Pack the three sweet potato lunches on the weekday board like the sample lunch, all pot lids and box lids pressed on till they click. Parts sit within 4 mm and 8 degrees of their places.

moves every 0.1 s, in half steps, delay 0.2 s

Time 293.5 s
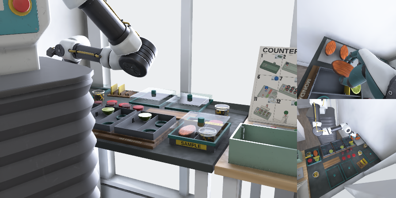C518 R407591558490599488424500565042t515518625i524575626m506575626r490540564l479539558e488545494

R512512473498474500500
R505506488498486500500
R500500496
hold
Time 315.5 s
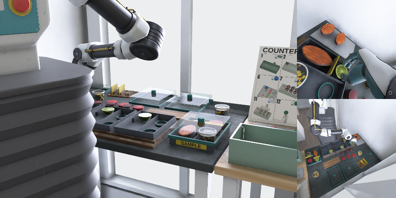C518 R423599572500600500414500550023t515528625i523566626m507567625r490541566l478539560e495534502

Rt501509498i499495499m500496499r500500499l501500499
Rt500498500i500501500m499500500r500499500l500500501
Rt500497500i500501500m500501500
R498500500t499496501
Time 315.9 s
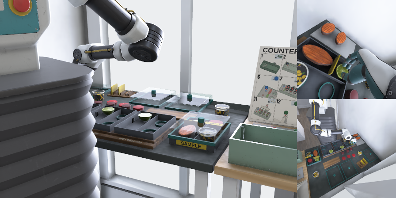C518 R422600572500600500414500550014t515533624i524562625m507562625r490541566l479539559e494535501

R500506500
R498510498
R498508498500502500500
R498506498
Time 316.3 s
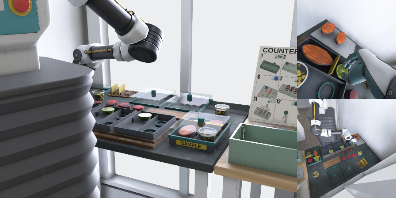C518 R423601572500600500414500550016t515531624i523562625m506562625r490540566l478539560e494535501

R500504500
R498502498
R496500498
R494500496
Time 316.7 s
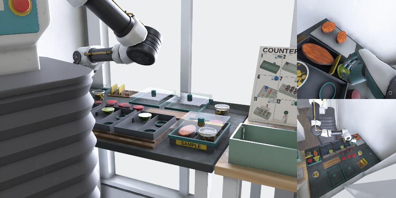C518 R422603572500600500414500551016t515531624i523562625m507562625r490540566l478539560e493537500

R492500497
R492500497i501500501m500501501
R492500497
R492498497
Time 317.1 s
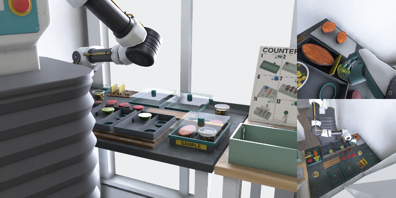C518 R422603572500600500414500551016t515531624i523562625m507562625r490540566l478539560e492538499

Ri500500499
R496494498
R498488498t501501500
R498478498m499500500
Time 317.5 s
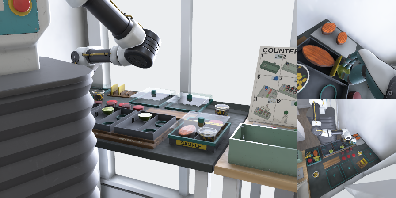C518 R421603571500600500414500551016t515531624i524562626m506562625r490540566l478539560e492539499

R498468498
R498464500m500500499
R498466500m501500500
R498474498
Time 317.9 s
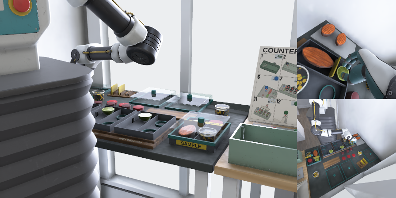C518 R421600571500600500414500551016t515532624i524562625m506563626r490540566l478539560e494536501

hold
hold
hold
R504510502
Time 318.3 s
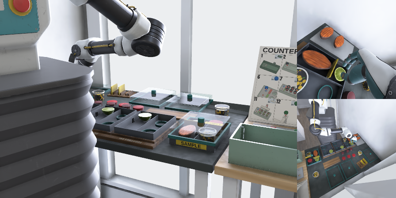C518 R421595571500600500414500551016t515532624i524562625m507563626r490540566l478539560e496531503

R510524503
R510530503
R504528502
R498522498
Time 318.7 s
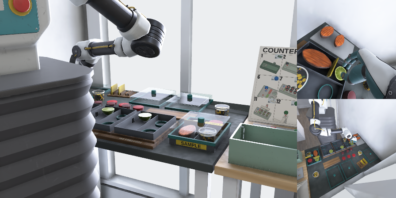C518 R422597572500600500414500551016t515532624i524562625m507563626r490540566l478539560e496532502

R498516498
R498510498
R498506500
Rt499499500
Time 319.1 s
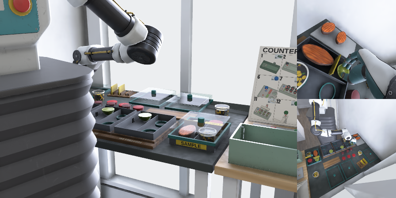C518 R422602572500600500414500551016t515532624i524562625m507563626r490540566l478539560e493537500

hold
R500500498i499500501m499500500
hold
hold
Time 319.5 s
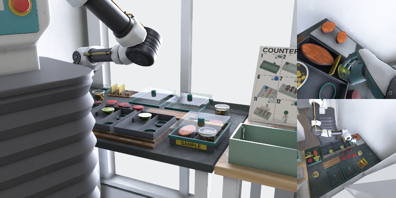C518 R422603572500600500414499551017t515531624i524562625m507563626r490540566l478539560e493538500

R498500498
R496500496t500501500
R494500496
R492500497i500500499m501499499
